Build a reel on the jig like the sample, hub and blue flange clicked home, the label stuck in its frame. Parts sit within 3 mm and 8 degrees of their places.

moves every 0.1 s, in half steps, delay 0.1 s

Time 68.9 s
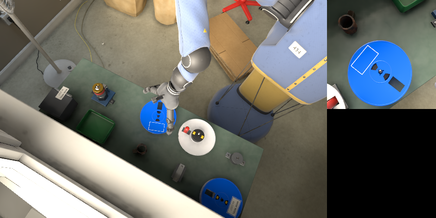C569 R501711330468594488456496590152t500390665i515608666m485608666e516569430

R502504500
R502514500e482528500
R504534499e462558505
R502554500e448586507
R502564500e444602507
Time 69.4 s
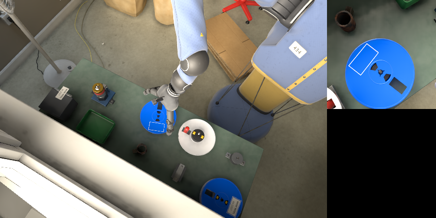C569 R501716330468594488456496590152t500390665i515608666m485609666e512575431

R504562499498502500500e447606511
R504554499e457596512
R504544499e467582508
R502532500e477562509
R502518500e485544508
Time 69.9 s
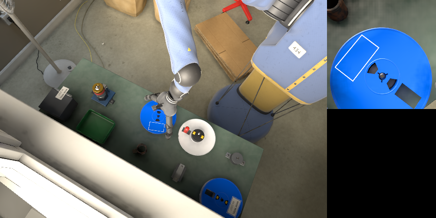C569 R501732330468594488457497590152t500390665i515608666m485609666e500599432

R502508500e491530505
hold
R504498499
hold
Rt500503502i500500501m500499501
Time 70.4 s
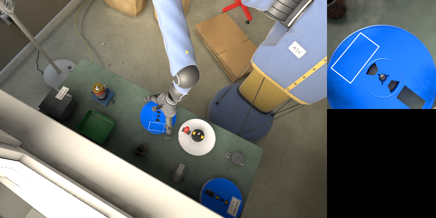C569 R501734330468594488457497590152t500390665i515608666m485609666e498605432

Rt500511508i500491507m500491507
Rt500513509i500489508m500489508
Rt500512508i500487509m500488508
Rt500500499i500488507m500499500
Rt500504502i500498501m500496502
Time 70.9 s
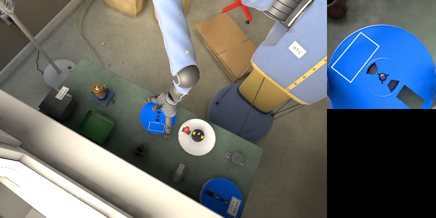C569 R501734330468594488457497590152t500399671i515601672m485603671e498605432

Rt500505503m500495502
Rt500507504i500501499m500497502
Ri500499500
Ri500498501m500496502
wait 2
R502492500
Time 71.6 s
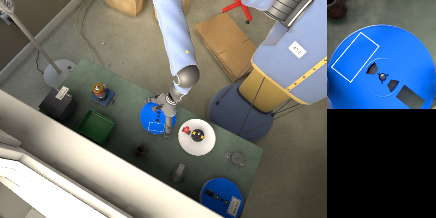C569 R501734330468594488457497590152t500399671i515601672m485603671e498605433

R502484500
R502468500
R502452500i500496501m500494503
R504434501t500506503i500495502m500493504
R506424499498498500500e514466526
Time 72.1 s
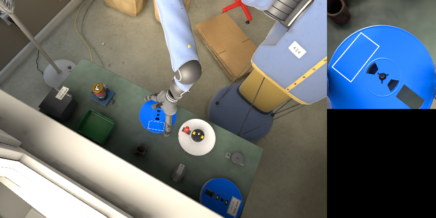C569 R501726330468594488457497590152t500400672i515600672m485602671e499602435

R512420496498494498500t500508504i500495502m500492504
R521426491500486498500
R542450478500472500500t500510505i500494503m500491504
R560474468500456500500
R573488460500446500500t500511505i500493503m500491504e500500500
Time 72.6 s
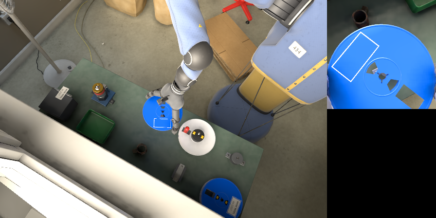C569 R507710327471594482443499582152t500400672i515600672m485601672e503594440

R580494461500442500500e499500496
R581496459500440500500t500513506i500492504m500489505e497504492
R581496459500438500500
R581498457498438500500
R581498457498440498500
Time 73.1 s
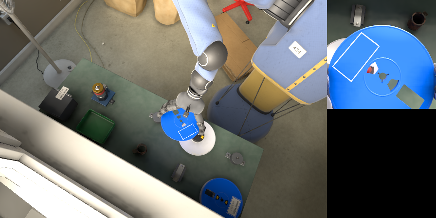C569 R526709317483594471411497545152t500401672i515600672m485601671e503593436

R579498459500442498500e495508478
R572498462500446498500e499504474
R557506470500458498500e495512478
R536514481498474498500e492518489
R519518489498488498500
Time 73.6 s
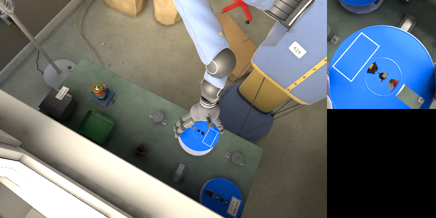C569 R546710306500594467400498494152t500401672i515600673m485601671e503593428

R506518497
R502510500
hold
hold
R508504501500498500500
R510510503498498500500
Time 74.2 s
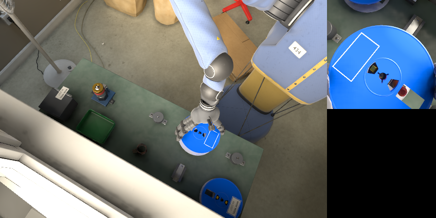C569 R547713305502594466400499491152t500401672i515600673m485601671e502596426

R506514503t500512505i500491504m500488506
R504516501
R504518499
R502518500
R502522500
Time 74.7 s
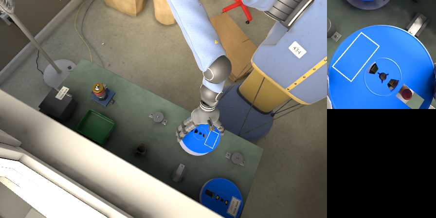C569 R549718305502594465401498490152t500401672i515600673m485601672e501599425

R502526502
R502522502
R504518499
hold
R504498499
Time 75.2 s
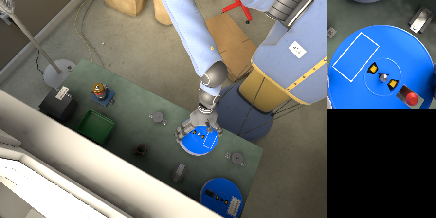C569 R548724306502594465401499490152t500402672i515600673m485602672e499603424

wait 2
R504496497t500505502i500495502m500493503
Rt500499500i500500501m500500501
R504494499t500498499i500502499m500501499
Rt500497498i500503498m500502498
R504494499t500497497i500503497m500503497
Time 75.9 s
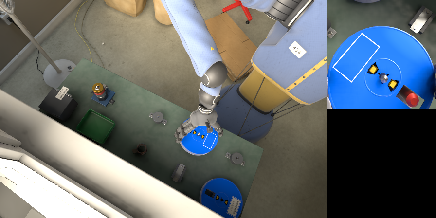C569 R548724305502594465401499490152t500400671i515601672m485604671e499603424

Rt500492494i500508494m500508494
Rt500490493i500509493m500509493
Rt500491494m500506495
Rm500502498
R502494500t500504503i500494504m500493505
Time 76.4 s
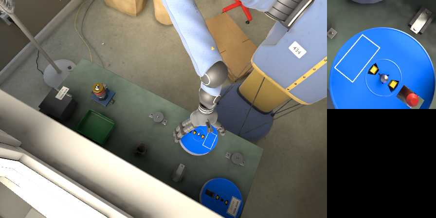C569 R549723305502594465401498490152t500389664i515610665m485612663e499603424

R502480500t500512509i500487509m500488509e503488510
R502462502t500512509m500488509e508478513
R504450501498504500500t500511508i500489508m500488509e508476517
R504450499496510503500t500512507i500490507m500487508
R504468501493520505500t500512504i500489505m500486505
